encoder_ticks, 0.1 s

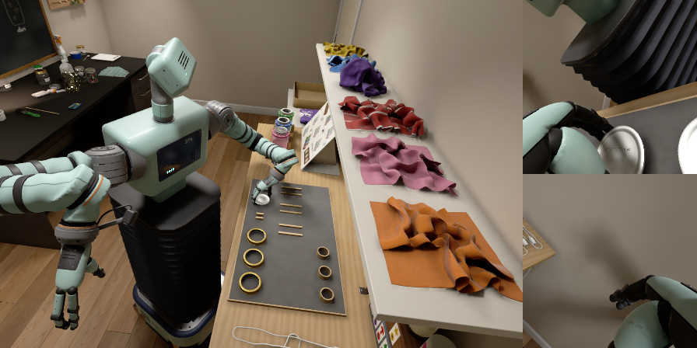R joints 113 117 -84 127 -145 125 -136, 359 -460 321, 0 0 -100, 50 -87 0, 81, tips 13 -10 103, 18 89 104, 3 90 105. L joints 6 48 -4 125 131 -121 -27, 281 247 27, -1 -1 -100, 34 94 -2, 63, tips 13 -2 105, 18 -78 106, 3 -79 105. Torso joints 254. Base. Camera 759 -533 852, -42 67 -61, 81 58 7
3330,3377,1089,3496,393,3475,503,81,13,-10,103,18,89,104,3,90,105,2115,2596,2000,3475,3536,666,1738,63,13,-2,105,18,-78,106,3,-79,105,254,0,0,2048

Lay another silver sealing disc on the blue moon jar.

3330,3377,1089,3496,393,3475,503,81,13,-10,103,18,89,104,3,90,105,2118,2601,2001,3478,3541,668,1741,48,13,-6,105,18,-74,106,3,-78,105,254,0,0,2048
